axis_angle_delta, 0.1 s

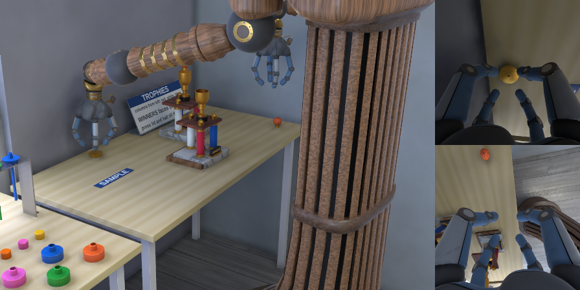R 443 -416 269, 0 0 -100, -69 72 0, 63, tips 0 -41 179, 41 0 179, 1 41 179, -41 0 179. L 877 144 59, 7 1 -100, -58 -81 -5, 62, tips 0 41 179, 41 0 179, 0 -41 179, -41 0 179. Base. Camera -778 1442 874, 58 -72 -37, -77 -63 2

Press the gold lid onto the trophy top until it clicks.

right position: 0.0 0.0 0.0; gripper: 6.2; thumb: 0.0 0.0 0.0; index: 0.0 0.0 0.0; middle: 0.0 0.0 0.0; ring: 0.0 0.0 0.0
left position: 0.0 0.0 -0.4; gripper: 6.2; thumb: 0.0 0.0 0.0; index: 0.1 0.0 0.0; middle: 0.0 -0.1 0.0; ring: -0.1 0.0 0.0
base: 0.0 0.0 0.0
